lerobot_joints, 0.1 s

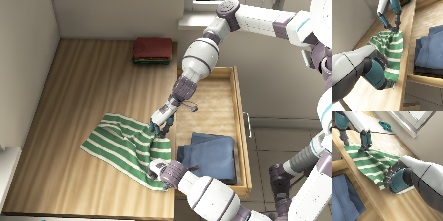R joints 86 49 -92 109 39 -49 51, 679 -122 172, -1 0 -100, 91 42 -1, 0, tips 25 55 151, 34 68 154, 6 65 152. L joints 44 30 -30 99 54 -68 -26, 686 113 137, 2 -2 -100, -56 83 -3, 46, tips 21 -25 153, 30 -91 155, 6 -91 154. Torso joints 495. Base. Camera 682 1061 1618, -1 -67 -74, -100 1 1
{"right_j1.pos": 86.1, "right_j2.pos": 49.4, "right_j3.pos": -91.8, "right_j4.pos": 109.1, "right_j5.pos": 38.8, "right_j6.pos": -49.4, "right_j7.pos": 51.2, "right_grip.pos": 0, "right_thumb_x.pos": 24.6, "right_thumb_y.pos": 54.8, "right_thumb_z.pos": 150.9, "right_index_x.pos": 34.4, "right_index_y.pos": 67.9, "right_index_z.pos": 154.1, "right_middle_x.pos": 6.3, "right_middle_y.pos": 64.9, "right_middle_z.pos": 151.9, "left_j1.pos": 44.4, "left_j2.pos": 29.9, "left_j3.pos": -30.3, "left_j4.pos": 98.6, "left_j5.pos": 53.8, "left_j6.pos": -67.9, "left_j7.pos": -25.8, "left_grip.pos": 39, "left_thumb_x.pos": 20.8, "left_thumb_y.pos": -24.7, "left_thumb_z.pos": 153.2, "left_index_x.pos": 30.1, "left_index_y.pos": -91.5, "left_index_z.pos": 154.7, "left_middle_x.pos": 5.6, "left_middle_y.pos": -91.4, "left_middle_z.pos": 154.4, "t1.pos": 495.1, "forward.pos": 0.0, "left.pos": 0.0, "turn_left.pos": 0.0}

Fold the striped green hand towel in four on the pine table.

{"right_j1.pos": 86.1, "right_j2.pos": 49.4, "right_j3.pos": -91.8, "right_j4.pos": 109.0, "right_j5.pos": 38.9, "right_j6.pos": -49.5, "right_j7.pos": 51.2, "right_grip.pos": 0, "right_thumb_x.pos": 25.1, "right_thumb_y.pos": 77.9, "right_thumb_z.pos": 139.6, "right_index_x.pos": 29.4, "right_index_y.pos": 48.1, "right_index_z.pos": 145.0, "right_middle_x.pos": 6.8, "right_middle_y.pos": 60.8, "right_middle_z.pos": 149.4, "left_j1.pos": 44.8, "left_j2.pos": 29.6, "left_j3.pos": -30.7, "left_j4.pos": 97.9, "left_j5.pos": 53.6, "left_j6.pos": -68.6, "left_j7.pos": -25.6, "left_grip.pos": 37, "left_thumb_x.pos": 21.7, "left_thumb_y.pos": -26.0, "left_thumb_z.pos": 153.3, "left_index_x.pos": 30.1, "left_index_y.pos": -91.0, "left_index_z.pos": 154.7, "left_middle_x.pos": 5.7, "left_middle_y.pos": -90.9, "left_middle_z.pos": 154.4, "t1.pos": 494.9, "forward.pos": 0.0, "left.pos": -0.1, "turn_left.pos": 0.0}
